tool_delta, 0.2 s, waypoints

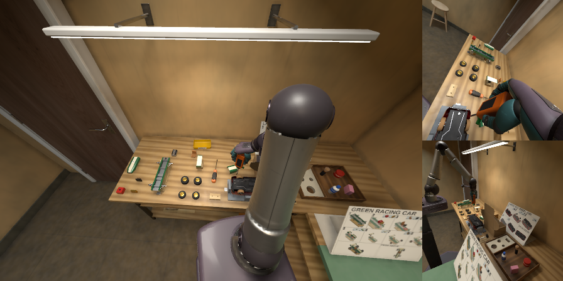R 154 626 432, 3 100 -1, -92 3 40, 36, tips 17 21 124, 20 72 125, 3 72 125, -13 70 121, -28 67 109. Base. Camera 926, 0 73 68, 100 0 0

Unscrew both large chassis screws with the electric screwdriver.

R434512499500500500485t501534488i500479494m500491497r501496499l500500500 B500500500
